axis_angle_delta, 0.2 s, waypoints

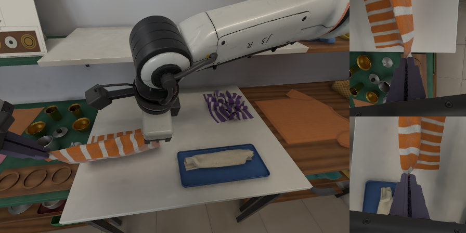R 410 3 1055, 33 12 -94, 94 0 33, 2. L 401 280 1042, 33 -1 -94, -94 -2 -33, 2. Base. Head -10 45. Camera 150 -14 1368, 70 -12 -71, -17 -99 0

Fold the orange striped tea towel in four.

right position: -1.3 -0.6 2.7; rotation: 0.15 -0.44 -0.88 2.3; gripper: 0.0
left position: -0.4 -0.4 3.0; rotation: -0.84 -0.41 -0.35 2.9; gripper: 0.0
head: 0.1 0.1
